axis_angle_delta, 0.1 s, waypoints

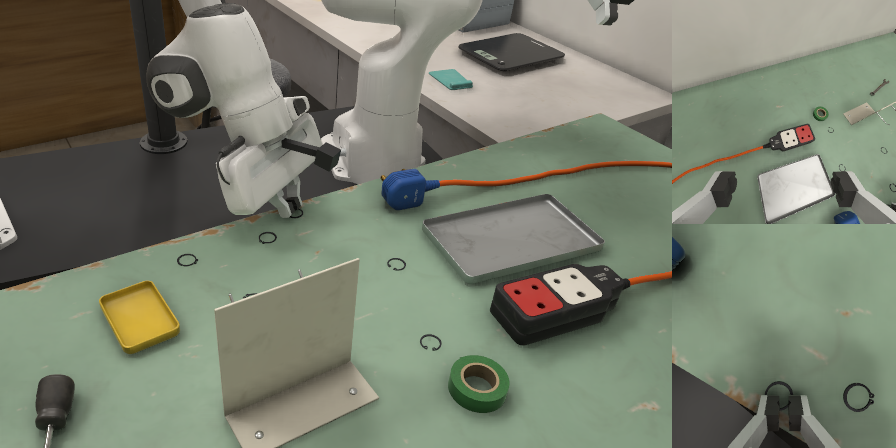R 240 114 836, 32 24 -91, 63 -78 2, 7. L 461 440 1153, 68 -28 -67, -31 -95 9, 80. Camera 947 -140 1362, -73 34 -60, 39 92 5

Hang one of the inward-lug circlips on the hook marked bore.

right position: -1.2 0.0 -0.2; rotation: 0.07 0.01 1.00 2.6; gripper: 0.9
left position: 0.0 0.0 0.0
